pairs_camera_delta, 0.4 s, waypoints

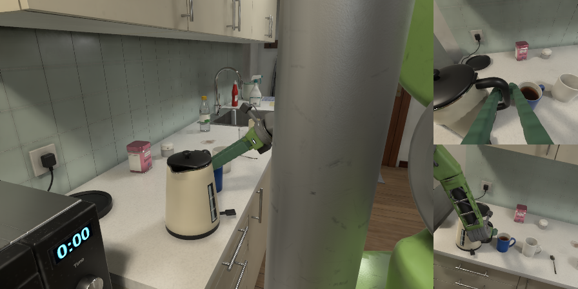R -35 74 840, -73 47 49, 35 -36 86, 19. Camera 469, -2 -94 -33

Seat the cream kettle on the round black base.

position x=-11 y=-53 z=-17 rotation rx=-1.1 ry=+0.3 rz=+0.6 grip=-18
